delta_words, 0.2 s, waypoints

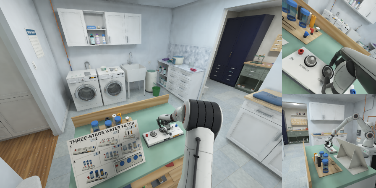R 189 734 691, -2 100 -2, -45 1 89, 29, tips 23 32 157, 24 101 157, 9 63 91, -14 59 82, -31 58 74. Base. Camera 1644, 0 48 88, 100 0 0

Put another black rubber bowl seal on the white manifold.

R down 3 close 15t500503499i500497499m500500500r500500500l500500500 B500500500
